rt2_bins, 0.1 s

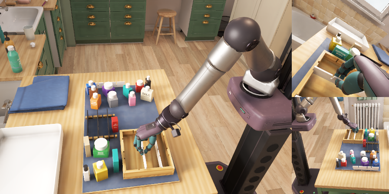R 562 116 71, 10 13 -99, 99 -8 9, 0, tips 15 39 124, 24 53 125, 6 54 125, -10 42 56, -22 41 51. Base. Camera 707 745 872, -17 -76 -63, -98 17 6

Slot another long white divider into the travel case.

0 128 128 126 127 128 128 255 128 128 128 128 127 128 128 128 128 128 128 128 128 128 128 128 128 128
